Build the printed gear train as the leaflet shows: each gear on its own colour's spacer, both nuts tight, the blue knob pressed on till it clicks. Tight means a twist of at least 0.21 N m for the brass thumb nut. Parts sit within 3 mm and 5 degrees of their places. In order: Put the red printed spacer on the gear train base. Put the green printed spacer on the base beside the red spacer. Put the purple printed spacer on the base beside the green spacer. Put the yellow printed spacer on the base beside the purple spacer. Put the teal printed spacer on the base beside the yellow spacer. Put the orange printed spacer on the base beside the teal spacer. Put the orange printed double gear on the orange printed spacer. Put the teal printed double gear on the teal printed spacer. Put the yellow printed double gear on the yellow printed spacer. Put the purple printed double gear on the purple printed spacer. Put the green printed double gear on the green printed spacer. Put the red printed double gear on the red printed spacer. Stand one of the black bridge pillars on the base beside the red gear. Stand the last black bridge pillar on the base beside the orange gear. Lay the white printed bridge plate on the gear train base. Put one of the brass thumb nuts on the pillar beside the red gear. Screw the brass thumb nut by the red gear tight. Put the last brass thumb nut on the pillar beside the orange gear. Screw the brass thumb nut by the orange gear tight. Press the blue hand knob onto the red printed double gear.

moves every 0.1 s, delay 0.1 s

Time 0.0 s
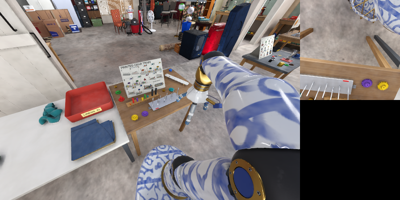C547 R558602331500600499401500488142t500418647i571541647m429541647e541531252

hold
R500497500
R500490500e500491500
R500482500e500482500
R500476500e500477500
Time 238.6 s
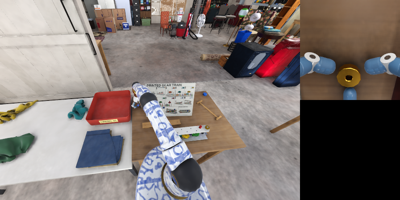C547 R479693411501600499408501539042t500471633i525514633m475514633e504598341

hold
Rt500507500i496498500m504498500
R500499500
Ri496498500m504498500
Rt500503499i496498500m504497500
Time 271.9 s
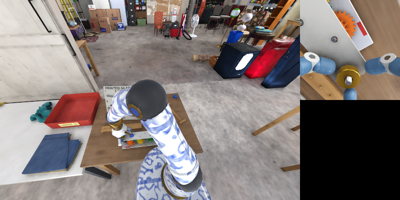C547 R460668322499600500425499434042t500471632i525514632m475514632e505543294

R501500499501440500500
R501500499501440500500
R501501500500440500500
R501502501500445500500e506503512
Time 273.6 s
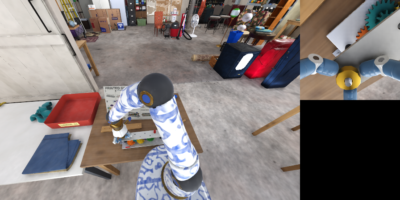C547 R461669322500600499545499411029t500475632i518510632m481511632e510544303

Rt500502500i499500499m501499500
Rt500504499i496498497m503498498
Rt500506497i493496495m506496495
Rt500506497i491495494m508495494
R500499500500504500500
R500499500500525500500
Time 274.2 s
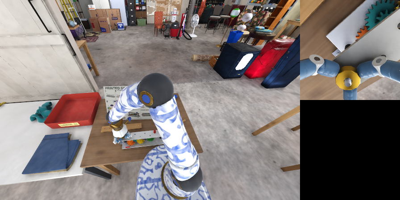C547 R461669322500600499545499411025t500477632i516509632m483510632e510544303

R499499500500547500500
R499499501500558500500m507495496
R500499501500561500500
R500499501500561500500
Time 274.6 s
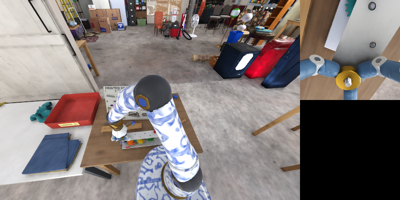C547 R460669322500600499490499401025t500477631i516509632m483510632e508544300

R500499501499560500500
R500499502499560500500e490499486
R501499502500561500500
R501499501500560500500i492496495
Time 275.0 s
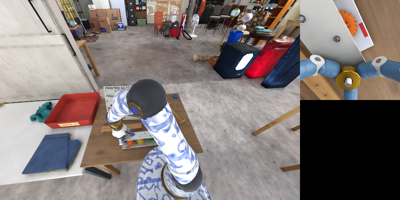C547 R460669322500600499416499446025t500477631i516509632m483511632e504543294

R502500502500560501500
R502500501500560500500
R502499501499560500500
R502499501499561500500
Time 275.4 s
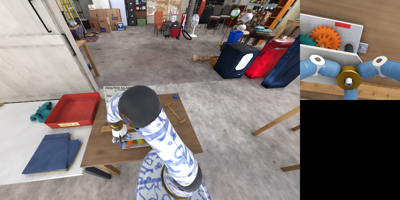C547 R460669323499600501405499532025t500478631i517510632m484511632e500544289

R503500500500560500500e489502484
R503500500500560500500
R503500500500560500500
R503500499500561500500
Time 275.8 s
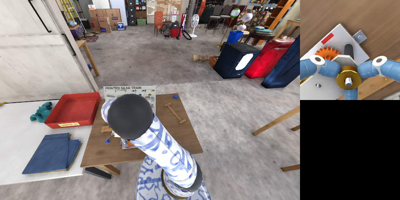C547 R460669323500600501465499594025t500477631i517509632m484511632e496545283

R502500499500560500500
R502500499500560501500e489506483
R502500498500560501500
R502500498500560500500
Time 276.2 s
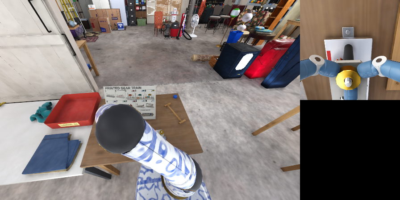C547 R461669323500600500552499586025t500477632i517509632m484510632e491547276

R501500498499560500500
R501500498500561500500
R501500498500560500500i491497495
R500500499500560500500e485513480
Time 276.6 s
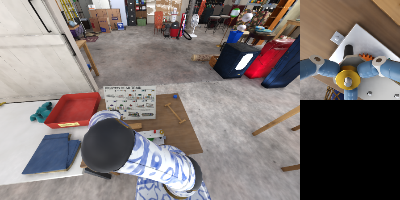C547 R461669322501600500600499502025t500477632i517509632m484510632e485551268

R500500499500560500500
R500500499500560500500
R500500499500556500500
R500500500500535500500
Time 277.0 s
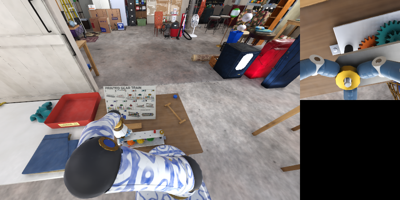C547 R461669322500600499572499431025t500477632i516509632m484510632e481555262

hold
hold
R500499500500500500500
hold
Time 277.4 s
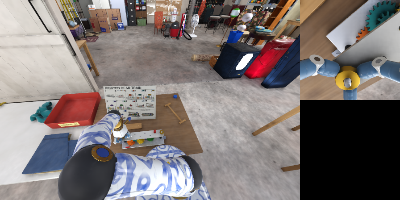C547 R461669322500600500547499412025t500477632i516509632m484510632e479558259

hold
Rt500504498i494498497m505496497
Rt500501499i498499499m502499499
R500498500t500499500i501500500m499500500
R500498500500496500500t500499500i501501500m499500500
R500498501500476500500t500498500i501501500m499501500
R501499501500455500500t500498500i502501500m498501500
